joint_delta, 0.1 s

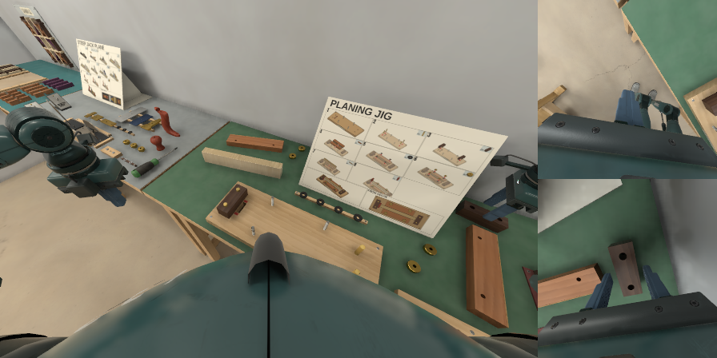R joints 66 80 -80 59 94 -76 -71, 388 -654 54, 1 0 -100, 77 -64 1, 54. L joints 68 82 -71 118 86 -90 46, 366 380 131, 0 1 -100, 18 -98 -1, 0. Torso joints 434. Base. Head 0 49. Camera 107 0 509, 66 0 -75, 0 -100 0

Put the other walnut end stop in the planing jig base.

R510486435484529548495500 L501500500500501499500500
